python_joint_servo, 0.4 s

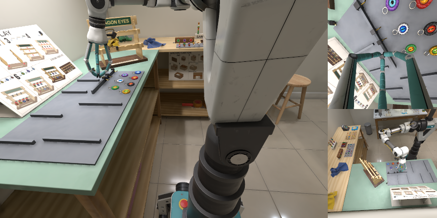R joints 68 83 -63 111 -101 77 89, 500 -391 886, 28 0 -96, -47 87 -14, 13, tips 0 -13 199, 10 6 198, -12 8 199. Torso joints 300. Base. Camera 118 256 1143, 10 -81 -58, -99 -9 -5
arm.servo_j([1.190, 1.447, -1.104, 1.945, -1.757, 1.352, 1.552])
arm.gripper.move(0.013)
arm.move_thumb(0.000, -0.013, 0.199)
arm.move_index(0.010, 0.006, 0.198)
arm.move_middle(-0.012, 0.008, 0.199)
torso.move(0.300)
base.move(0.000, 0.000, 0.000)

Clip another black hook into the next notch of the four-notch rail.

arm.servo_j([1.198, 1.447, -1.097, 1.944, -1.749, 1.366, 1.547])
arm.gripper.move(0.000)
arm.move_thumb(0.000, -0.010, 0.198)
arm.move_index(0.008, 0.005, 0.198)
arm.move_middle(-0.008, 0.004, 0.197)
